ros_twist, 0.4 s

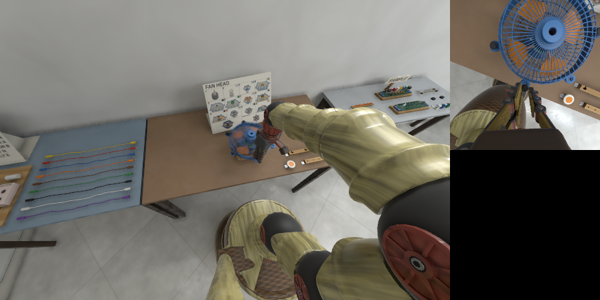R 352 -34 170, 0 0 -100, 48 -88 0, 15. Base. Camera 40 181 792, 51 -8 -86, -15 -99 0

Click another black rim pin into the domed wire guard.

twist: {linear: {x: -0.001, y: 0.000, z: -0.022}, angular: {x: 0.00, y: 0.00, z: 0.00}}
gripper: {position: 0.000}
cmd_vel: {linear: {x: 0.000, y: 0.000}, angular: {z: 0.000}}
